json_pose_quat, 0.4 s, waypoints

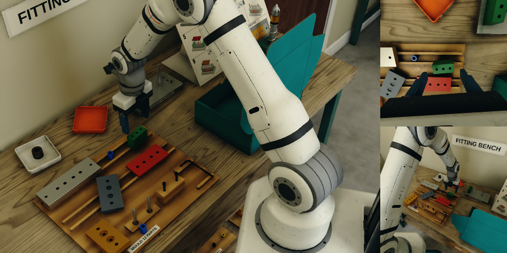R 517 -283 958, 0 -1 -100, -40 -92 0, 72. Base. Camera 137 646 1913, 17 -69 -70, -97 -23 0
{"arm": {"position": [0.517, -0.283, 0.958], "rotation": [0.003, 0.979, -0.202, 0.003], "gripper": 0.072}, "base": [0.000, 0.000, 0.000]}

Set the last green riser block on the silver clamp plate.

{"arm": {"position": [0.516, -0.282, 0.905], "rotation": [0.002, 0.980, -0.199, 0.004]}, "base": [0.000, 0.000, -0.001]}
